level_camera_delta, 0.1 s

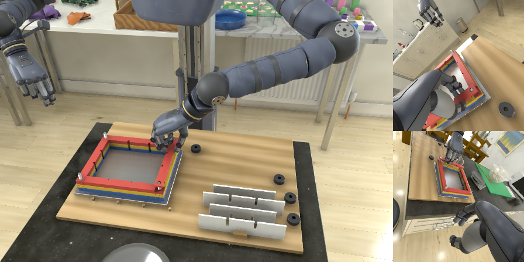R -443 490 775, 0 100 0, 68 -1 -73, 28, tips 14 25 124, 24 68 126, 7 68 125, -10 40 66, -22 39 59. L -75 556 633, -3 100 -4, 98 2 -20, 14, tips 15 -33 124, 24 -62 125, 5 -62 125, -10 -42 57, -21 -38 54. Base. Camera 635, -1 62 78, 100 2 0

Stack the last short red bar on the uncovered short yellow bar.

R500500500500500500501t500499500i500500500m500500500r500500500l500500500 L501509500501501500486t503474489i498514495m500514494r500500499l500500500 B500500500
